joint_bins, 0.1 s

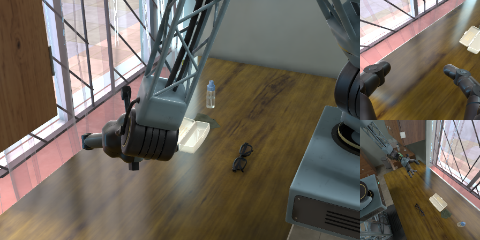R joints -57 32 -18 133 -82 50 -104, 580 141 210, 62 -59 -51, -72 -68 -10, 94, tips 0 -65 176, 30 125 157, 0 53 178, -30 125 157. Torso joints 484. Camera 70 902 752, 37 -80 -48, -91 -42 0

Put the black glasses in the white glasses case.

136 125 125 132 125 118 130 126 128 130 128 128 128 128 128 125 128 128 128 128 128
